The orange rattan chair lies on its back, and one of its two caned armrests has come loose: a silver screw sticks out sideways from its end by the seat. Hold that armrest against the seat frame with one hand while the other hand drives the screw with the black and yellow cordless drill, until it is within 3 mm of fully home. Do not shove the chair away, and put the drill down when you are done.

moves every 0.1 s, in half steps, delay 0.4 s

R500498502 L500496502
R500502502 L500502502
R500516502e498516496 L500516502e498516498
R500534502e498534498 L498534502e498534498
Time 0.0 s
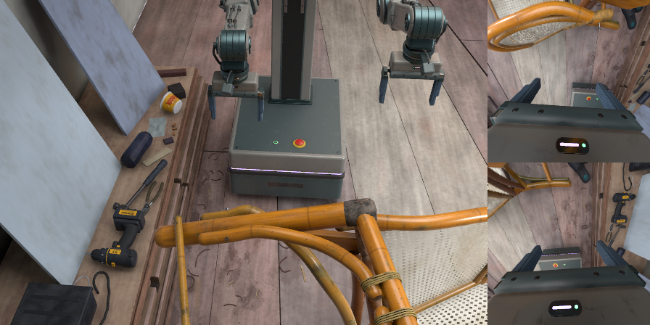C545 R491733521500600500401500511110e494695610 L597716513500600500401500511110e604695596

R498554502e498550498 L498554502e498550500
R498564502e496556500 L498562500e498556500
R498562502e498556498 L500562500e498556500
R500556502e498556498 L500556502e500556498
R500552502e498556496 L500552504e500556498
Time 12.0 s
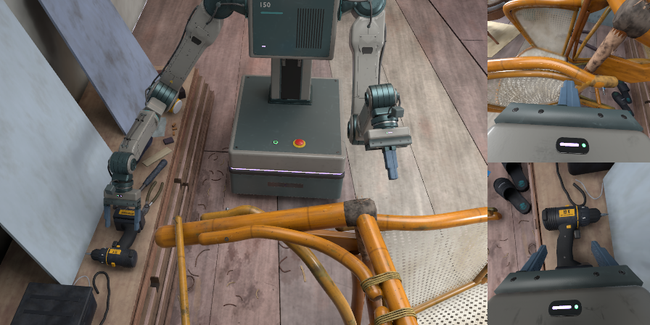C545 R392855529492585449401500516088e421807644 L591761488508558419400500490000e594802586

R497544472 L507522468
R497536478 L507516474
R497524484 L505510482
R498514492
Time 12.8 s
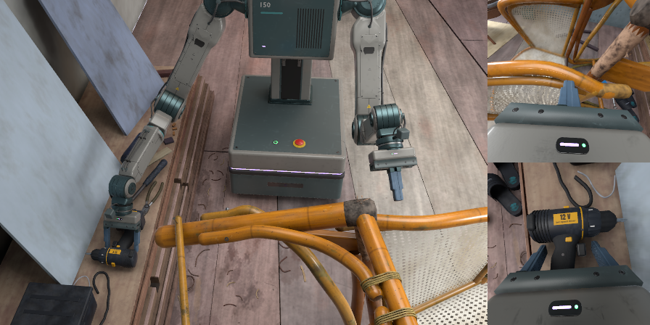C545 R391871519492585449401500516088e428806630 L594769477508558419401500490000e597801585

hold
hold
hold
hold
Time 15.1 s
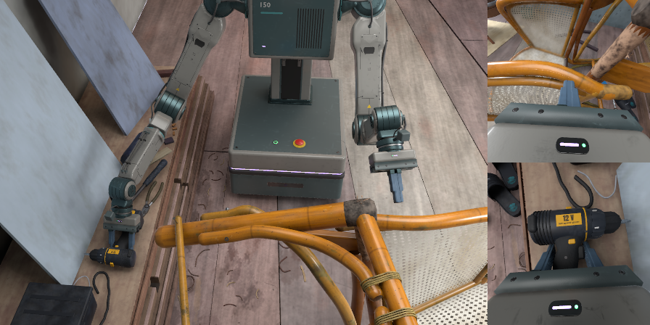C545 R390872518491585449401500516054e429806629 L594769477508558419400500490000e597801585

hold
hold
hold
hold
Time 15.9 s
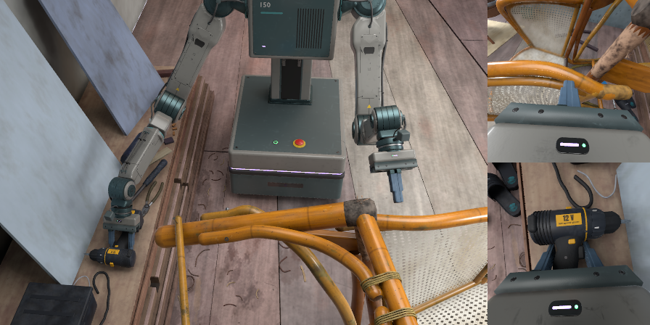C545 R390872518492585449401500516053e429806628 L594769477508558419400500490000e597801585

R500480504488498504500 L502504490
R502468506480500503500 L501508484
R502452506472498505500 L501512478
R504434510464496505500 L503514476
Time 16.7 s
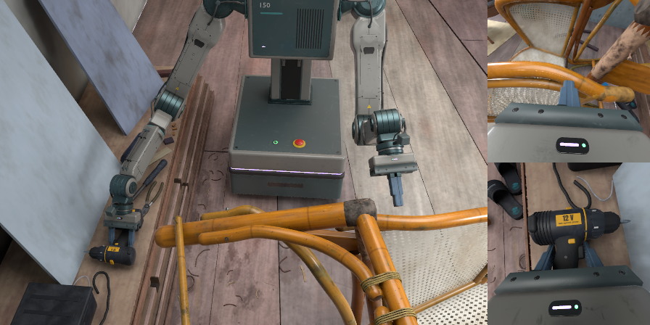C545 R390870519490581442401500516053e428808634 L593771474508558419400500490000e597800584

R535372513470470503500 L511502474
R546370508474464501500 L513504471
R562372505480460499500 L513504471
R576376501484456497500 L513506469
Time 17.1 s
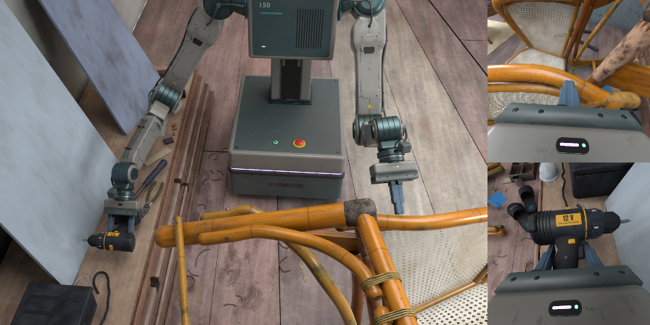C545 R391857521493566425401501510053e423808648 L594773470508558419400500490000e597799583

R592388498486452495500 L513506469
R606400494488450494500 L513508467
R618416491488450492500 L513510467
R631430489488450490500 L513510465
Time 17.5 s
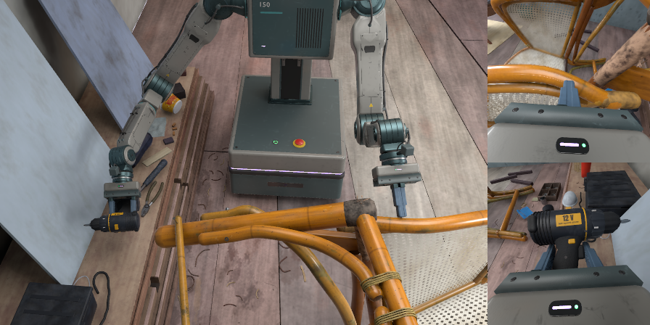C545 R398838523506553416400500493053e415804657 L595773467508558419400499490000e598798582

R641442488491452486500 L513512467
R647452488491452486500 L511514466
R651454486491450484500 L509516468
R651458488491450484500 L509518470
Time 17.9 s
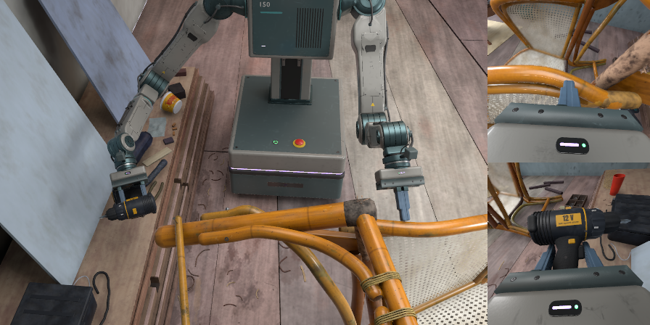C545 R413823523530547417406502467053e412802657 L596773464508558419400499490000e599796580

R651458486491450484500 L507518474
R651458488491450484500
R651458488491450486500 L505520480
R651458490493450486500
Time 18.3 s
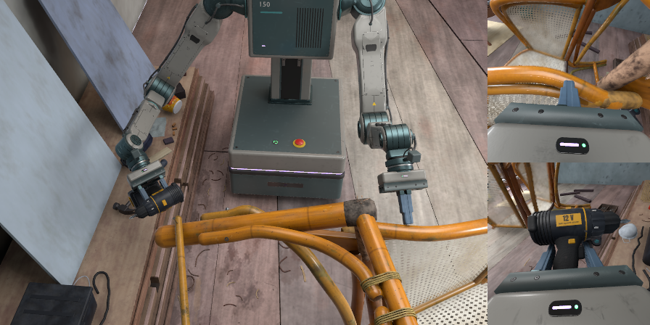C545 R435816521554539425418507444053e418806650 L597773461508558419400499490000e600794578

R649458490493450486500
R649458490491450484500
R649460490491450484500
R649460490491450484500
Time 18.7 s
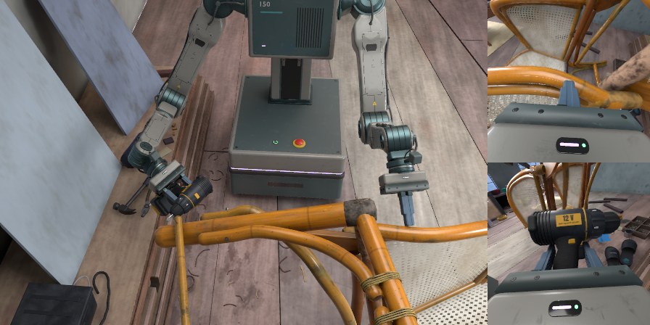C545 R458810519575529441436510424053e430811639 L598773460508558419400499490000e600794578

R647460490491450484500
R646458492491450484500
R644458492491452486500
R642460492493456486500
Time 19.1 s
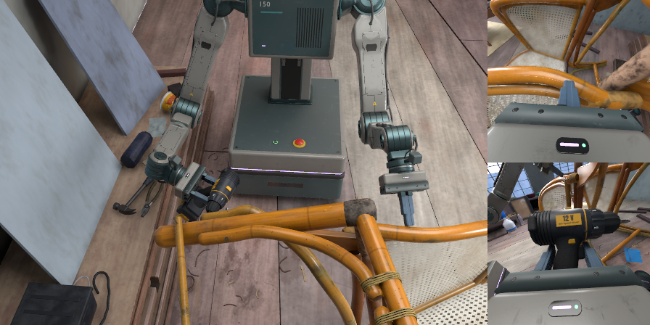C545 R481805518590520462460510409053e445813626 L598773460508558419400499490000e600794578

R641462488493460488500
R639464486494466490500
R637466482494474492500 L503520480
R637468480496482496500
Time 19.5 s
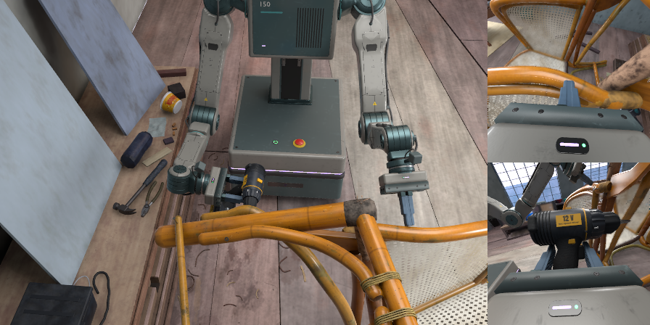C545 R503799517599510487486508401053e462810612 L598773460507558419400499490000e600794578

R635470476498490498500
R631472473
R625474473 L503520480498498500500
R615476473
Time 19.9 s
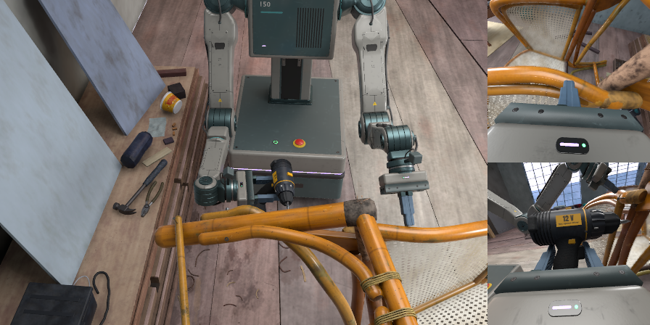C545 R525794515600503506506505400053e477803600 L598773460507558419400499491000e600794578

R601480476
R583482479
R561488486
R540490490
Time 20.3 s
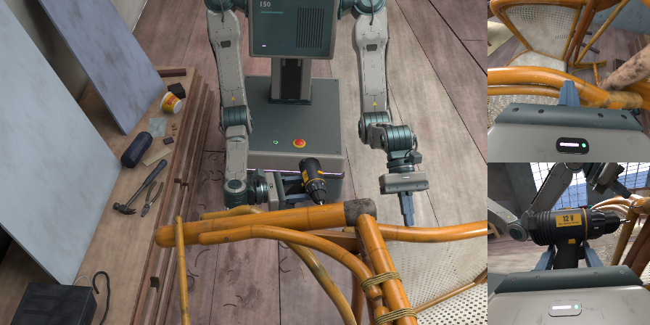C545 R545790511599502511511504401053e490797595 L598773460507558419400499490000e600794578

R522494493
hold
hold
hold
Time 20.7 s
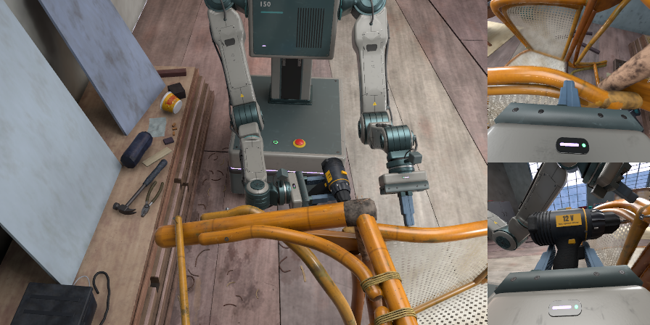C545 R560788508599502511511504401053e498792592 L598773460508558419400499490000e600794578

hold
hold
hold
R500500496
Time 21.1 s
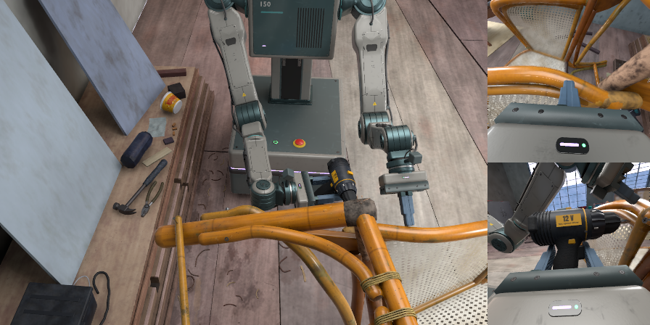C545 R563787507599502511511504401053e500791591 L598773460508558419400499490000e600794578

R500502496
hold
hold
hold
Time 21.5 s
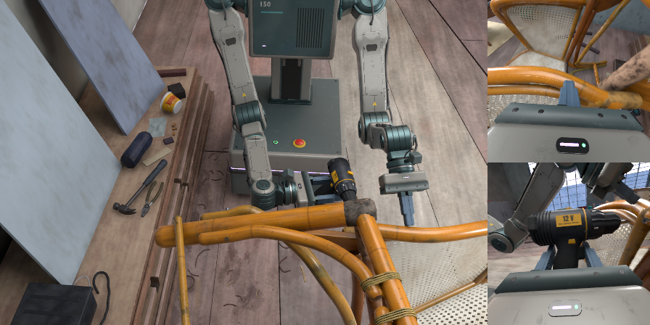C545 R563787507599502511511504401053e500791591 L598773460508558419400499490000e600794578

hold
hold
hold
hold
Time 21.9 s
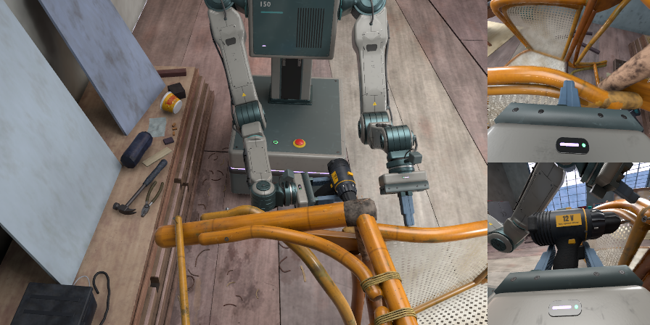C545 R563788507599502511511504401053e500791591 L598773460508558419401499490000e600794578

hold
hold
hold
hold
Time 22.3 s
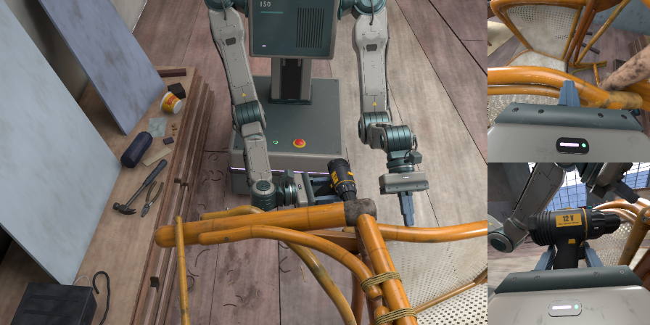C545 R563788507599502511511504401053e500791591 L598773460508558419401499490000e600794578

hold
hold
hold
hold
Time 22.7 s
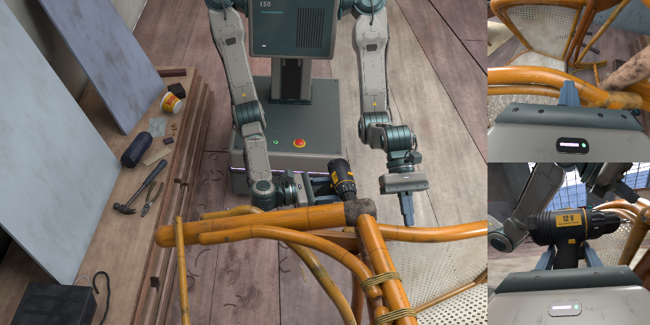C545 R563788507599502511511504401053e500791591 L598773460508558419401499490000e600794578

hold
hold
hold
hold
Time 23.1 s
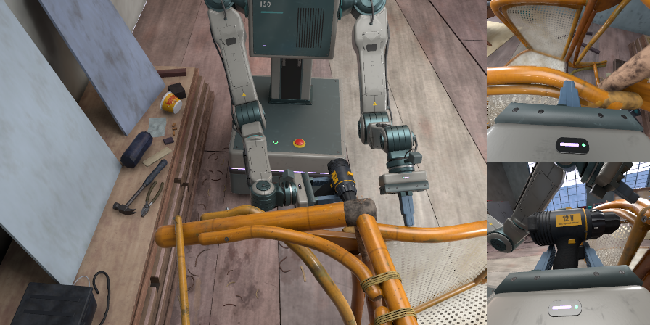C545 R563788507599502511511504401053e500791591 L598773460508558419401499490000e600794578

hold
hold
hold
hold
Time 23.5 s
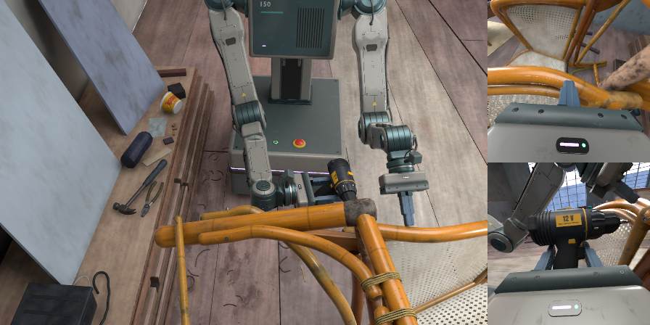C545 R563788507599502511511504401053e500791591 L598773460508558419401499490000e600794578

hold
hold
hold
hold
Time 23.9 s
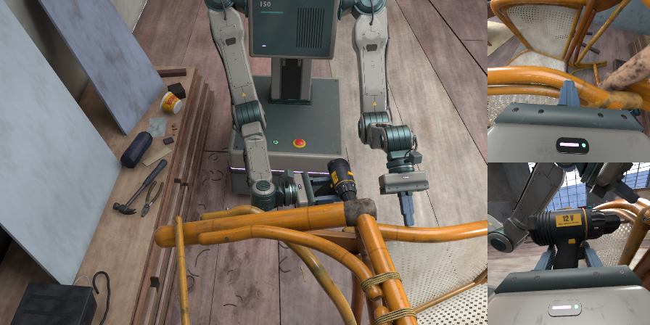C545 R563788507599502511511504401053e500791591 L598773460508558419401499490000e600794578

hold
hold
hold
hold
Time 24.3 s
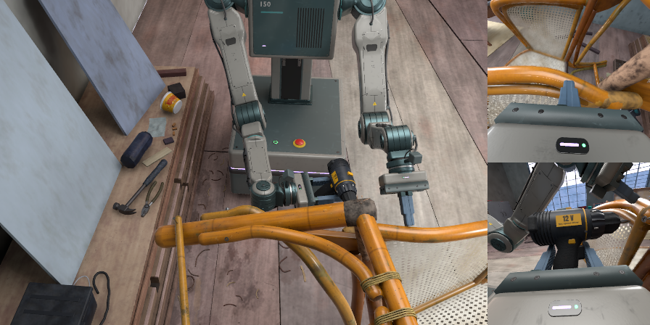C545 R563788507599502511511504401053e500791591 L598773460508558419401499490000e600794578

hold
hold
hold
hold
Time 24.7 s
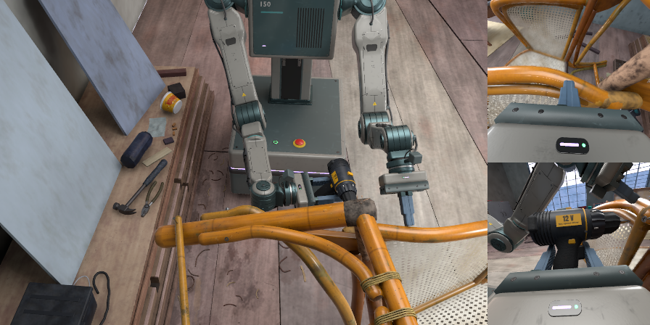C545 R563788507599502511511504401053e500791591 L598773460508558419401499490000e600794578

hold
hold
hold
hold
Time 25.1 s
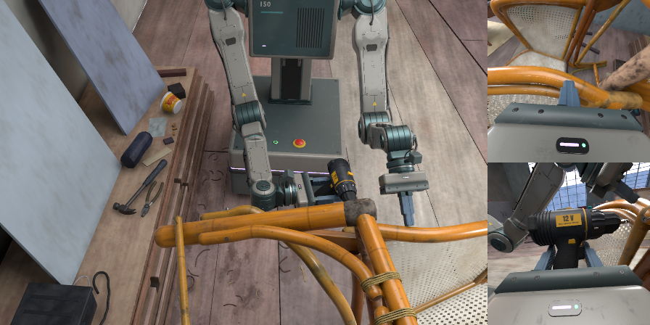C545 R563788507599502511511504401053e500791591 L598773460508558419401499490000e600794578

hold
hold
hold
hold
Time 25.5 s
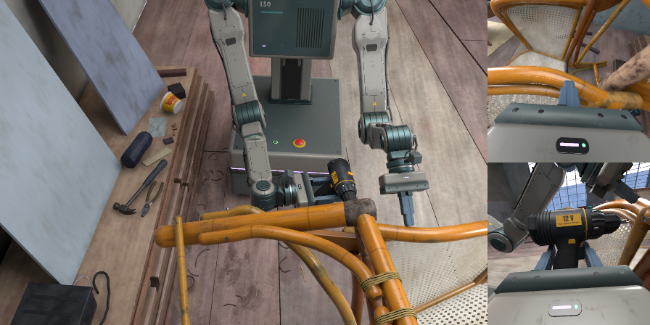C545 R563788507599502511511504401053e500791591 L598773460508558419401499490000e600794578

hold
hold
hold
hold
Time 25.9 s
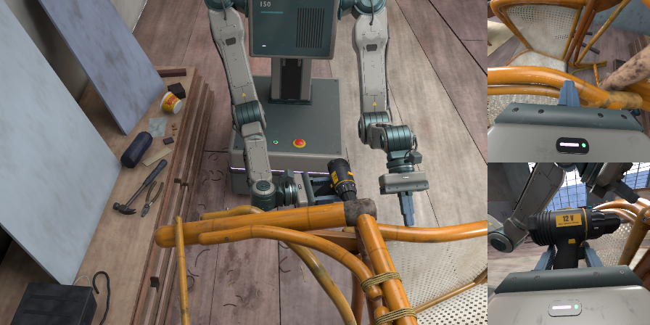C545 R563788507599502511511504401053e500791591 L598773460508558419401499490000e600794578

hold
R500498496
R500498492
R501498486
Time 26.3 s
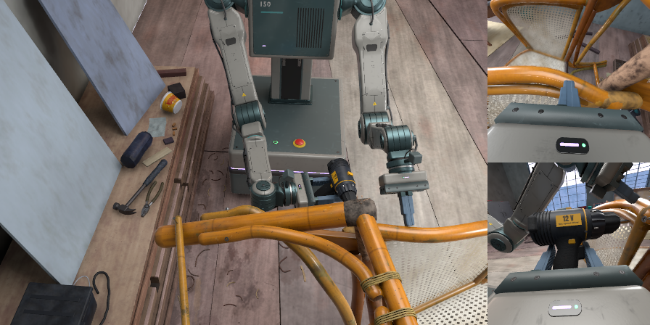C545 R563788507599502511511504401053e500791591 L598773460508558419401499490000e600794578

R503498480
R503498478
R503498480
R503496482
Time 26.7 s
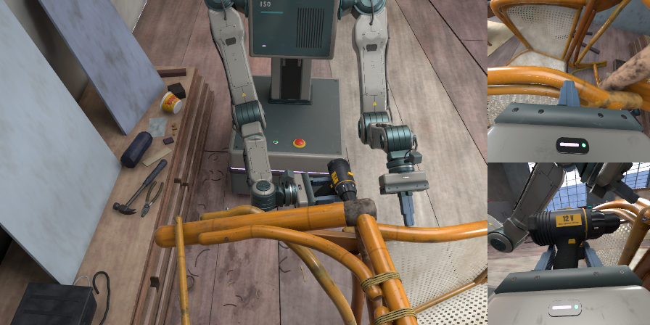C545 R563788507599502511511504401053e500790590 L598773460508558419401499490000e600794578

R503498486
R502498488
hold
R500498492
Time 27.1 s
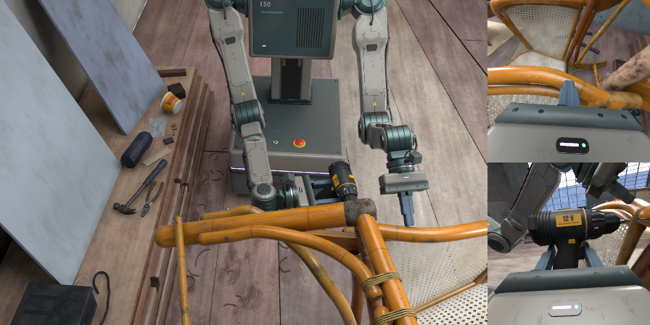C545 R563788504599502511511504401053e499787587 L598773460508558419401499490000e600794578

R500498492
R500498492
R500498492
R502498492
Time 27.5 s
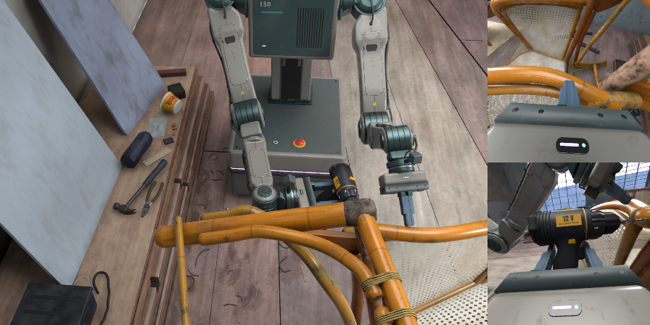C545 R563788502599502511511504401053e498785585 L598773460508558419401499490000e600794578

R502498492
hold
R500498494
R500498492
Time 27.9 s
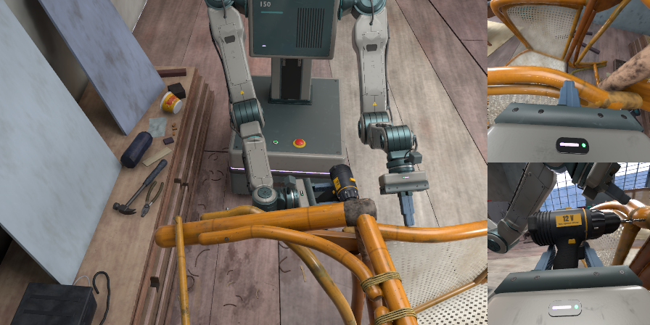C545 R563788501599502511511504401053e498784584 L598773460508558419401499490000e600794578

hold
R502496490
R502496490
R502494488
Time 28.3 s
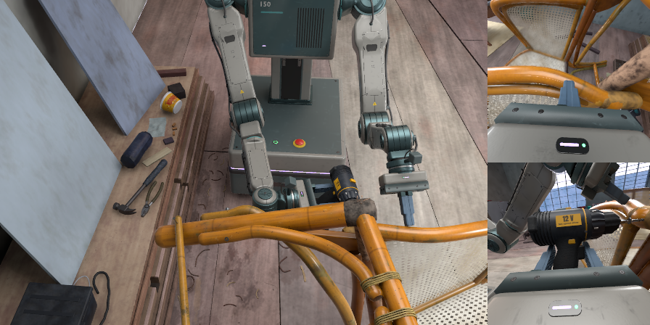C545 R563788500599502511511504401053e498783584 L598773460508558419401499490000e600794578

hold
R502494488
L503520482
R504494488
